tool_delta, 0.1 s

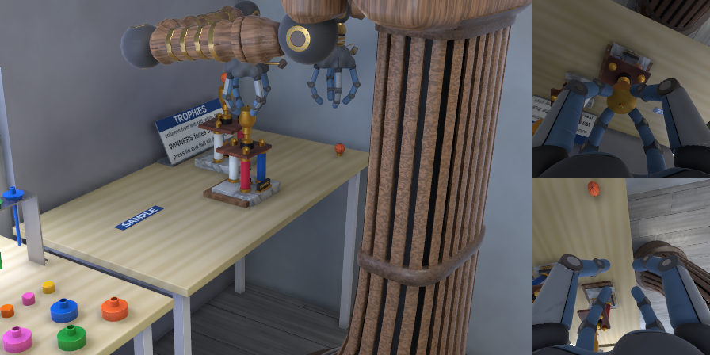R 228 605 2211, 0 100 0, 8 0 -100, 63, tips 0 -41 179, 41 0 179, 1 41 179, -41 0 179. L -49 592 2050, 2 100 7, 57 4 -82, 48, tips 0 34 177, 34 0 178, 0 -33 177, -33 0 177. Base. Camera 874, 1 37 93, 100 -2 0

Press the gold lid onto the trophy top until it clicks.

R500500500500500500499t500500500i500500500m500500500r500500500 L499501512500500500485t500479489i469500484m500529485r530500485 B500500500
